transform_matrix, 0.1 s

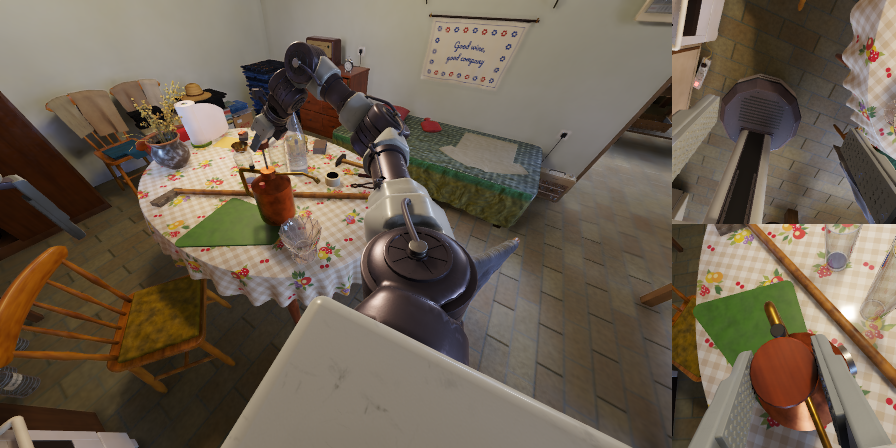R 619 -562 340, 65 0 -76, 0 -100 0, 43. L 505 -38 459, 0 0 -100, 0 -100 0, 104. Camera 96 -78 685, 31 -61 -72, -89 -46 0
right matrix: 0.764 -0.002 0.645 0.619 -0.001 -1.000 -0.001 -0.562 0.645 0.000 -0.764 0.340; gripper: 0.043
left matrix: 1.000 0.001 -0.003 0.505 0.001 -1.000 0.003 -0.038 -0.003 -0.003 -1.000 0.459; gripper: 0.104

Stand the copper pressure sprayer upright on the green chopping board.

right matrix: 0.754 0.000 0.657 0.662 0.000 -1.000 0.000 -0.534 0.657 0.000 -0.754 0.349; gripper: 0.034
left matrix: 1.000 0.001 -0.003 0.504 0.001 -1.000 0.003 -0.037 -0.003 -0.003 -1.000 0.459
